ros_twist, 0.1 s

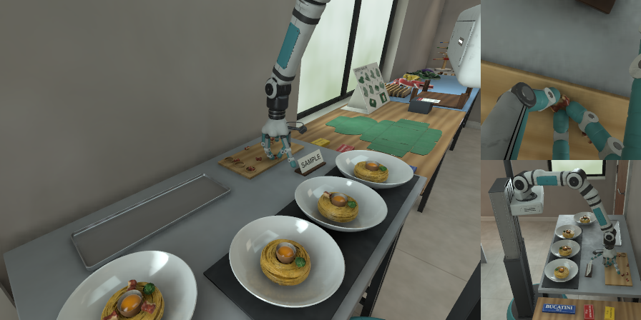R 583 -226 22, 0 0 -100, 75 66 0, 14, tips 0 -15 147, 111 -36 131, 8 12 147, -9 12 147, -112 -36 130. Base. Camera 201 557 456, 51 -73 -46, -83 -56 -3

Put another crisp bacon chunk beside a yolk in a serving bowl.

twist: {linear: {x: 0.002, y: 0.002, z: 0.061}, angular: {x: 0.00, y: 0.00, z: 0.00}}
gripper: {position: 0.000}
thumb: {thumb_x: 0.000, thumb_y: 0.000, thumb_z: 0.000}
index: {index_x: -0.013, index_y: 0.001, index_z: 0.002}
middle: {middle_x: 0.000, middle_y: 0.000, middle_z: 0.000}
ring: {ring_x: 0.000, ring_y: 0.000, ring_z: 0.000}
little: {little_x: 0.011, little_y: 0.000, little_z: 0.011}
cmd_vel: {linear: {x: 0.000, y: 0.000}, angular: {z: 0.00}}
